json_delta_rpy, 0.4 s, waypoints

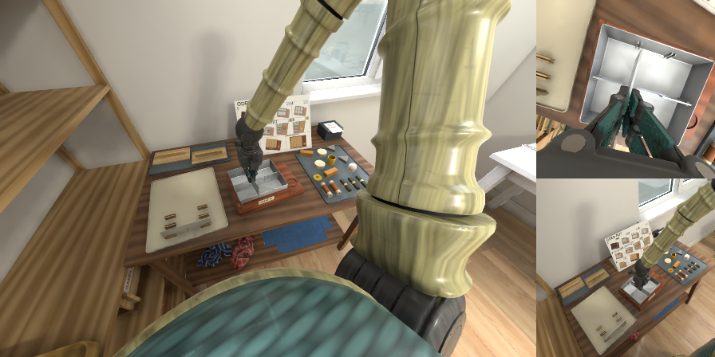R 595 -263 136, 15 -1 -99, -15 -99 -1, 3. Head -33 46. Camera 118 -44 652, 59 -38 -72, -54 -84 0

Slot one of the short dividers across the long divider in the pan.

{"arm": {"position": {"x": -15.9, "y": -6.4, "z": -0.1}, "rotation": {"roll": -0.7, "pitch": -4.3, "yaw": 0.1}, "grip": 0.00}, "head": {"pan": 0.1, "tilt": 0.0}}
